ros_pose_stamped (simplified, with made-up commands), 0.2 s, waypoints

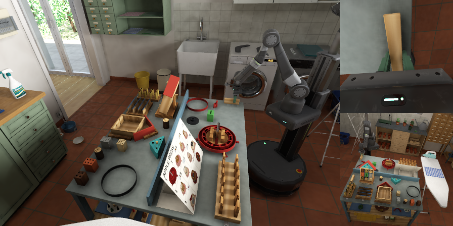R 317 -339 37, 0 1 -100, -63 -77 -1, 27. Base. Camera 1400 754 979, -32 -74 -59, -91 42 -4
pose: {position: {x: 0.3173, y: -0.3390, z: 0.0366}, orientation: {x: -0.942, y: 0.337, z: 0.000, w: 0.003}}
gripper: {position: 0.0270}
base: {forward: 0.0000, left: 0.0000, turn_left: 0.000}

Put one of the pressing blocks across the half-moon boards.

pose: {position: {x: 0.3180, y: -0.3391, z: 0.0691}, orientation: {x: -0.942, y: 0.337, z: -0.001, w: 0.003}}
gripper: {position: 0.0000}
base: {forward: 0.0001, left: 0.0000, turn_left: 0.000}
